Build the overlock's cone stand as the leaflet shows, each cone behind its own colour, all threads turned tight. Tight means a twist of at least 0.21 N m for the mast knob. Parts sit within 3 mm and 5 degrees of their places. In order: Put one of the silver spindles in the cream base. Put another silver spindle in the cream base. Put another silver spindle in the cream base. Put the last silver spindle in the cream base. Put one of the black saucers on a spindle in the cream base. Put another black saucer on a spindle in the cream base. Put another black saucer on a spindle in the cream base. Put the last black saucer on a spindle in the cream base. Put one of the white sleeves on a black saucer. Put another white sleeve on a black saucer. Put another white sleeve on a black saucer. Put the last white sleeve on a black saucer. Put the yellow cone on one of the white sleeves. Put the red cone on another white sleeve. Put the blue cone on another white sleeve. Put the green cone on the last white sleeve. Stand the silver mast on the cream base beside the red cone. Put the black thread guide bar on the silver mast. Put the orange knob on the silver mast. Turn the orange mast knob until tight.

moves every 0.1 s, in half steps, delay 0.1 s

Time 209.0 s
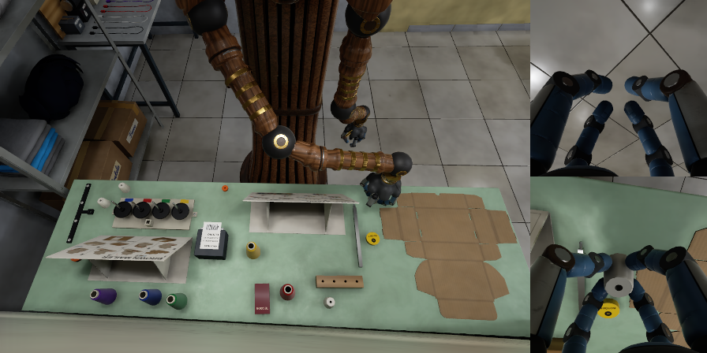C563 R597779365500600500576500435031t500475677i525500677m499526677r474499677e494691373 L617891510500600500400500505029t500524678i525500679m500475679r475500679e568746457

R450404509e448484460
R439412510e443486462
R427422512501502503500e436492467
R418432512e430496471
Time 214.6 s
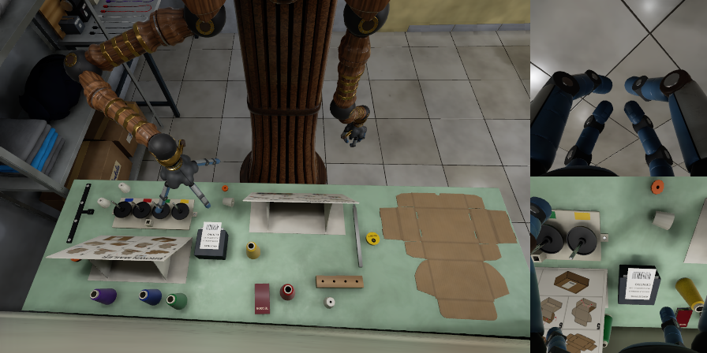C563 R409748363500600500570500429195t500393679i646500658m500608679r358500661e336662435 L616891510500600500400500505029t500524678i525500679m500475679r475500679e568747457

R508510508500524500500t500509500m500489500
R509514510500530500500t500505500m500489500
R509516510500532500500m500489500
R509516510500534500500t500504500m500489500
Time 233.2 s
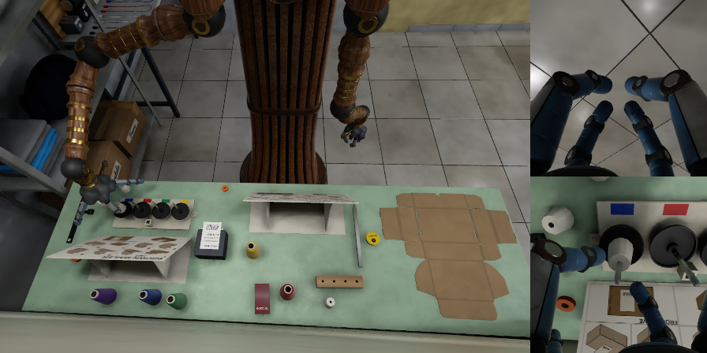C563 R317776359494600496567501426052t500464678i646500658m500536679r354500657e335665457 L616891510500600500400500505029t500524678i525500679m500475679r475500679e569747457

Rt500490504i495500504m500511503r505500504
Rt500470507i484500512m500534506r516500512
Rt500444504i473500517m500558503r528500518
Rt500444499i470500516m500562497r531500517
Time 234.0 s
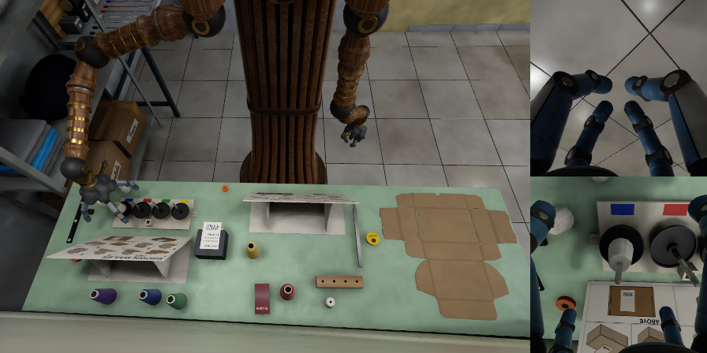C563 R317776360494600496567501426196t500391679i610500678m500609679r389500678e335665457 L616891510500600500400500505029t500524678i525500679m500475679r475500679e569747457

Rt500498500m500501500
R502494501t500508500i497500500m500497500r504500500
R499478502t500514500i491500500m500491500r510500500
R491458505t500512500i488500500m500488500r513500500
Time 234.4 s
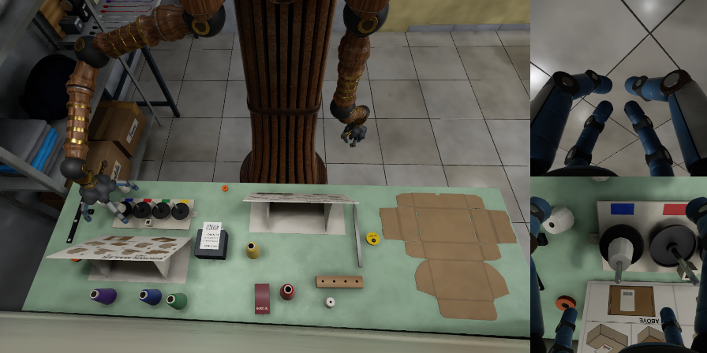C563 R317775359494600496567501426190t500397679i606500679m500606679r394500679e334664458 L616891510500600500400500505029t500524678i525500679m500475679r475500679e569747457

R472446514501496498500t500509500i488500500m500488500r513500500
R452446520502492496500t500506500i489500500m500488500r513500500e492464509
R431466528504490495500t500505500i489500500m500488500r513500500e495474507
R419490534504490495500t500504500i488500500m500488500r513500500e498492499
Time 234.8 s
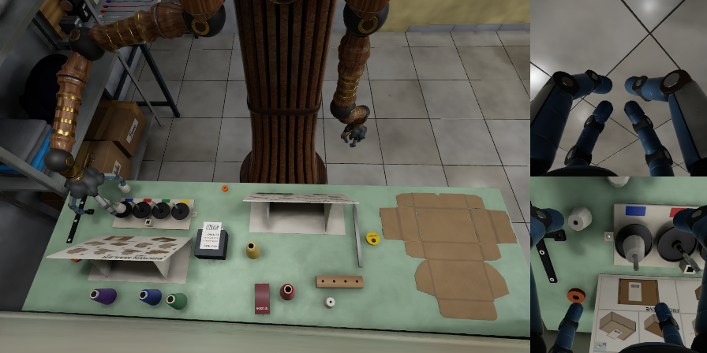C563 R306765364496600497571501430164t500407679i591500679m500591679r411500678e333658460 L616891511500600500400500505029t500524678i525500679m500475679r475500679e568747457

R421508531504490495500t500506500i488500500m500488500r513500500e501504492
R430512526503490497500t500507500i488500500m500488500r513500500e502508486
R452512520503494499500t500509500i488500500m500488500r513500500
R471508516503496499500t500509500i488500500m500488500r513500500
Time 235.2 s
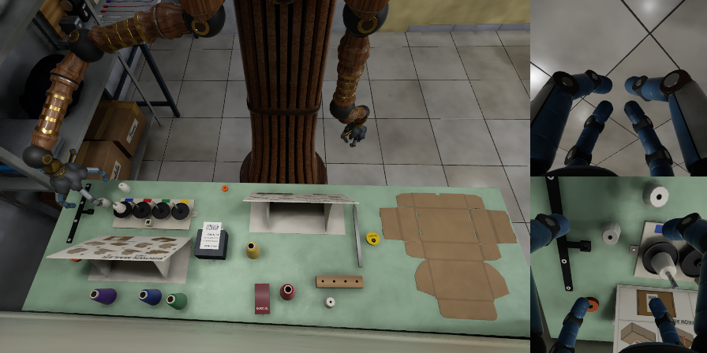C563 R292767369500600499576500435145t500414679i579500679m500578679r424500678e333659458 L616891510500600500400500505029t500524678i525500679m500475679r475500679e568747457

R487504510t500509500i488500500m500488500r512500500
Rt500509500i488500500m500488500r512500500
R502496501t500510500i488500500m500488500r512500500
Rt500510500i488500500m500488500r512500500
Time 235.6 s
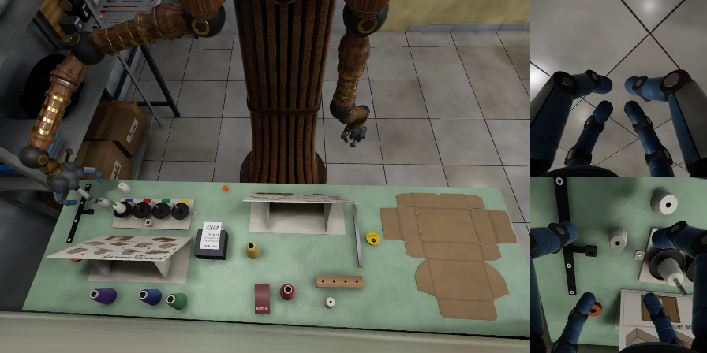C563 R289768370501600500577500436120t500425679i565500679m500564679r439500679e333660457 L616891510500600500400500505029t500524678i525500679m500475679r475500679e568747457

Rt500511500i488500500m500488500r512500500
Rt500512500i488500500m500488500r511500500
Rt500512500i488500500m500488500r511500500
Rt500512500i488500500m500488500r511500500
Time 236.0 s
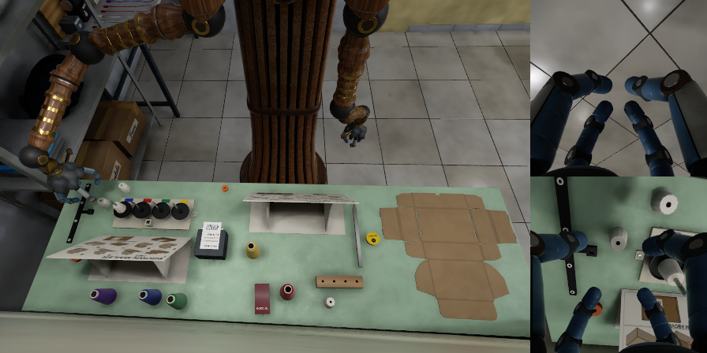C563 R289768370500600500577500436088t500441679i549500679m500548679r454500679e333660457 L616891510500600500400500505029t500524678i525500679m500475679r475500679e568747457

Rt500513500i487500500m500488500r510500500
Rt500513500i494500500m500495500r504500500
Rt500513500i494500500m500494500r504500500
Rt500506500i498500500m500498500r501500500
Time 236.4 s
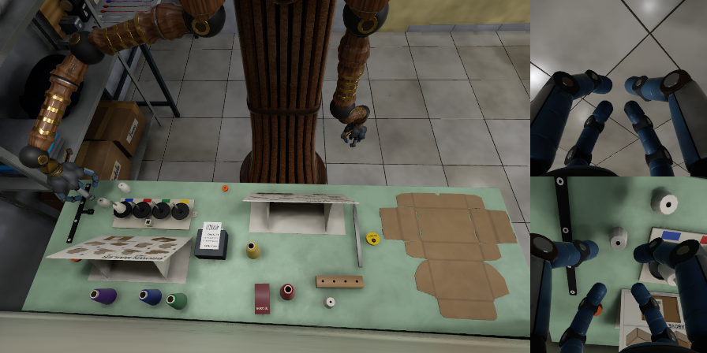C563 R289768370500600500576500436062t500457679i538500679m500539679r462500679e333660457 L616891510500600500400500505029t500524678i525500679m500475679r475500679e568747457

Rt500505498i487500496m500488496r512500497
Rt500503500i499500500m500499500r501500500
Rt500505498i494500498m500495498r504500498
R502500501t500512496i487500494m500486494r513500494
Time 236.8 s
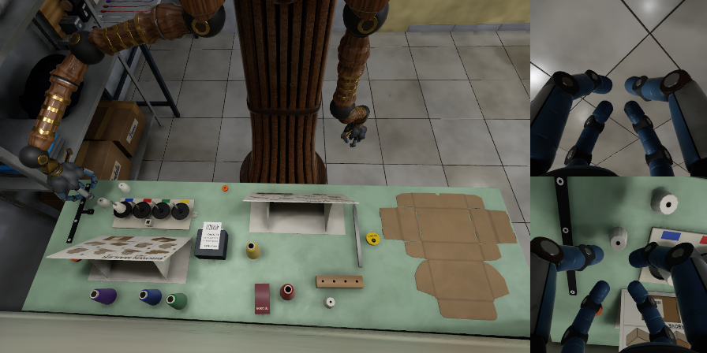C563 R289768370500600500576500436051t500462678i532500678m500533678r467500678e333660457 L616891510500600500400500505029t500524678i525500679m500475679r475500679e568747457

R501520503t500502500i503500501m500503501r497500501
R501544503t500503500i496500499m500496499r504500499
R501566503t500495503i511500504m500511504r490500504
R502580501e514546473
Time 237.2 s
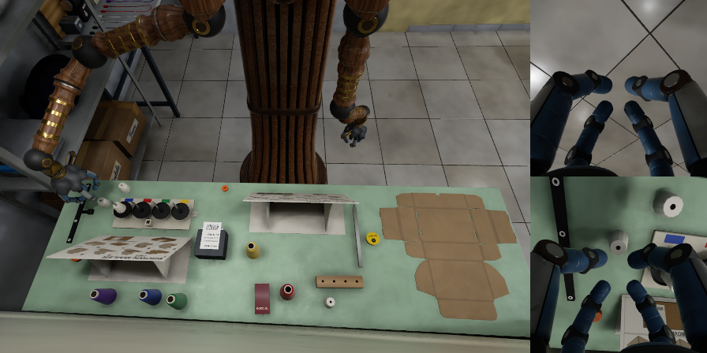C563 R289777371501600501577500436043t500467677i529500677m500529677r471500676e335666454 L616891511500600500400500505029t500524678i525500679m500475679r475500679e568747457

R502576501e514538473
R502560501
R504552502
R503548503
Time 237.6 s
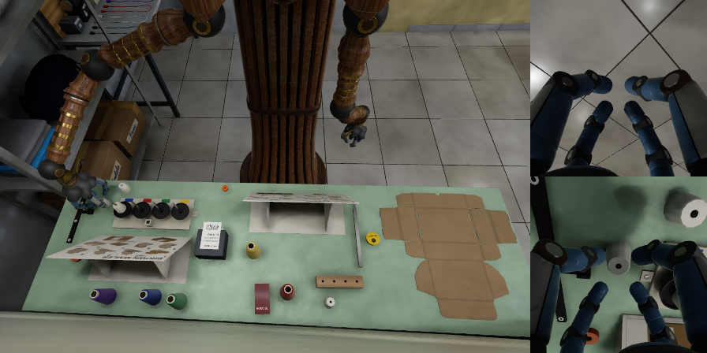C563 R289793371501600501576500436052t500464679i535500679m500536678r465500678e338675449 L616891510500600500400500505029t500524678i525500679m500475679r475500679e569747457

R501542503
R502534501
R502518501
hold
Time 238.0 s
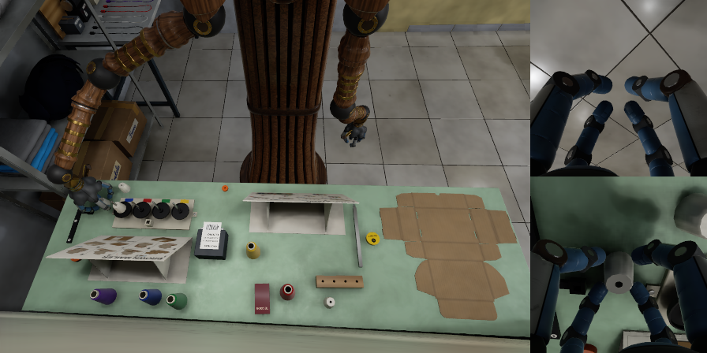C563 R289801371501600501577500436052t500464679i536500679m500536678r465500678e340680446 L616891510500600500400500505029t500524678i525500679m500475679r475500679e569747457

hold
hold
hold
Rt500505500i496500500m500496500r504500500
Rt500511500i490500500m500490500r510500500
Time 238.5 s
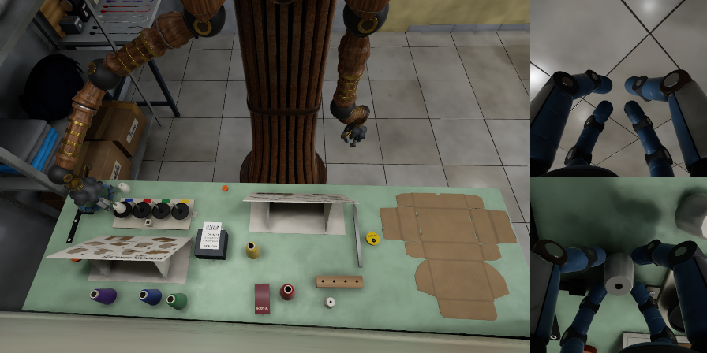C563 R289801371500600500576500436052t500464679i536500679m500536678r465500678e340680446 L616891510500600500400500505029t500524678i525500679m500475679r475500679e569747457

Rt500511500i489500500m500489500r511500500
Rt500505498i492500497m500493497r507500497
Rt500513493i481500490m500481490r519500490
Rt500521488i470500482m500470482r530500482
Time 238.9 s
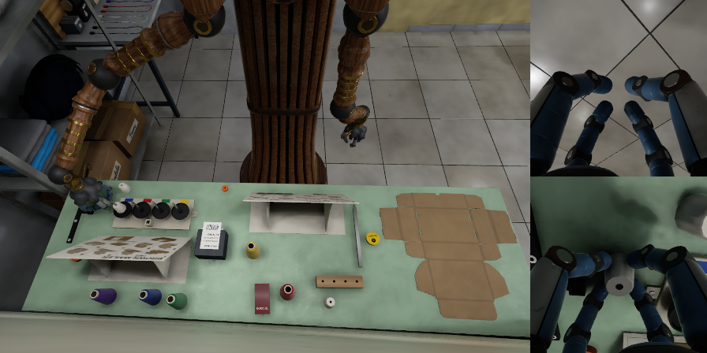C563 R289801371500600500576500436035t500474679i527500679m500528679r473500679e340680446 L616891510500600500400500505029t500524678i525500679m500475679r475500679e569747457

R502486501t500523487i468500481m500467481r532500481
R502464501i468500481m500468481
R501436503e482460525
R505412502e477444532
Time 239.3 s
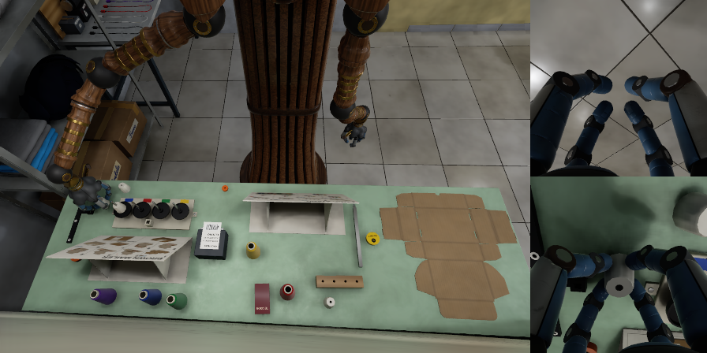C563 R289797371500600501577500436031t500475677i526500677m500526677r475501677e339678448 L616891510500600500400500505029t500524678i525500679m500475679r475500679e569747457

R517400496i468501480r531499481e479442532
R534400491500502500500e483444534
R555410485499504497500e485448528
R571422479499506497500
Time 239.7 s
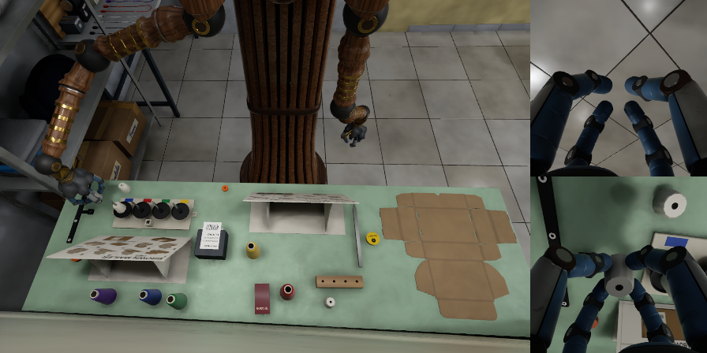C563 R294775369499600500576501435031t500475677i526500677m500526677r475500677e334662457 L616891511500600500400500505029t500524678i525500679m500475679r475500679e569746457

R583434475501506498500
R591446472501506498500
R596458470501508498500e495478491
R599468469501508498500e497484488
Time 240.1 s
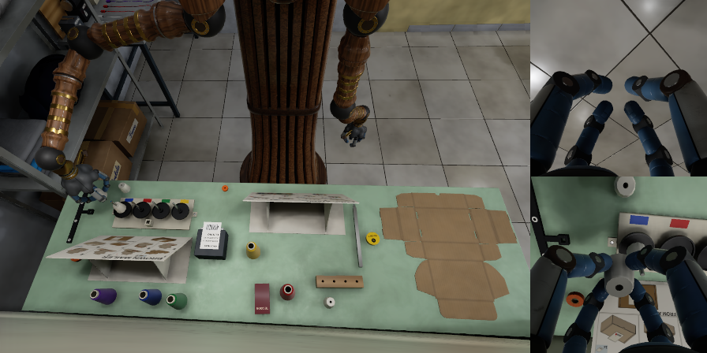C563 R310763364499600500573500432031t500475677i526500677m500526677r475500677e333657460 L616891511500600500400500505029t500524678i525500679m500475679r475500679e569747457

R601478470501506498500e498492484
R598482471499506497500e499498478
R583486475499506497500
R557490484501504498500
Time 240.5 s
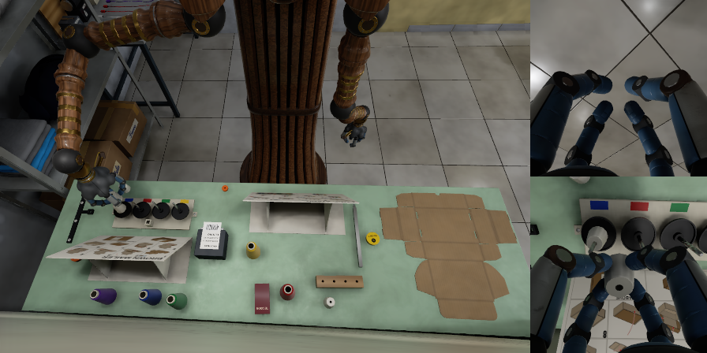C563 R334757357499600500568500427031t500475677i526500677m500526677r475500677e332654456 L616891510500600500400500505029t500524678i525500679m500475679r475500679e568747457

R534492491501502498500
R517494496
hold
hold
